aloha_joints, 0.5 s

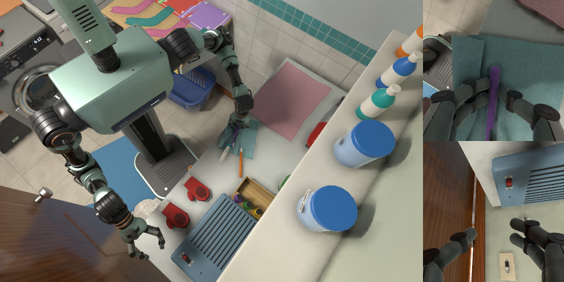R joints -4 12 137 7 -83 -81, 511 -259 1094, 77 0 -64, 0 100 0, 45, tips 0 -32 145, 12 31 146, -12 30 146. L joints -29 51 121 43 -83 -122, 290 379 882, 0 0 -100, 83 56 0, 8, tips 0 13 144, 12 -12 146, -12 -13 146. Torso joints 821. Base. Camera 611 -73 2033, -28 24 -93, 64 77 0
[-0.507, 0.887, 2.119, 0.752, -1.445, -2.124, 0.07, 0.000, 0.013, 0.144, 0.012, -0.012, 0.146, -0.012, -0.013, 0.146, -0.064, 0.204, 2.388, 0.122, -1.443, -1.421, 0.36, 0.000, -0.032, 0.145, 0.012, 0.031, 0.146, -0.012, 0.030, 0.146, 0.821, 0.000, 0.000, 0.000]

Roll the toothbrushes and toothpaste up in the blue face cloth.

[-0.507, 0.886, 2.119, 0.751, -1.444, -2.125, 0.12, 0.000, 0.018, 0.145, 0.012, -0.018, 0.146, -0.012, -0.018, 0.146, -0.064, 0.203, 2.388, 0.122, -1.443, -1.422, 0.36, 0.000, -0.032, 0.145, 0.012, 0.031, 0.147, -0.012, 0.031, 0.146, 0.821, 0.000, 0.000, 0.000]
